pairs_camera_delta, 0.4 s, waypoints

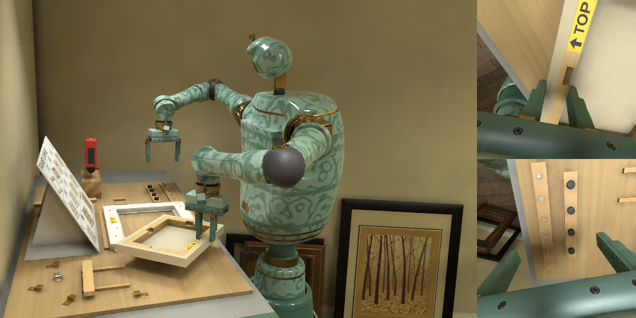R -304 0 1772, -6 97 21, -87 5 -49, 110. L -91 214 1231, -5 97 22, -94 -12 32, 29. Base. Camera 1450, 5 -97 -22

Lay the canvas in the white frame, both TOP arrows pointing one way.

R: position x=+2 y=+0 z=+2 rotation rx=+0.2 ry=+0.0 rz=-0.2 | L: position x=-31 y=-6 z=-2 rotation rx=-1.5 ry=+26.1 rz=+6.9 grip=-29 | base forward=+0 left=+0 turn_left=+0.0
